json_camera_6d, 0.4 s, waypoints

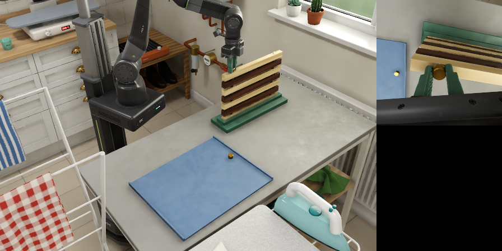R 192 -249 1734, 4 80 60, 61 -50 62, 21. Base. Camera 1146, -4 -80 -60
{"arm": {"position": [0.192, -0.249, 1.734], "rotation": [-0.792, -0.340, 0.508, 0.610, -0.495, 0.619], "gripper": 0.021}, "base": [0.000, 0.000, 0.000]}

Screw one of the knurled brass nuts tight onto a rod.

{"arm": {"position": [0.192, -0.249, 1.733], "rotation": [-0.009, -0.603, 0.797, 0.999, -0.037, -0.016], "gripper": 0.000}, "base": [0.000, 0.000, 0.000]}
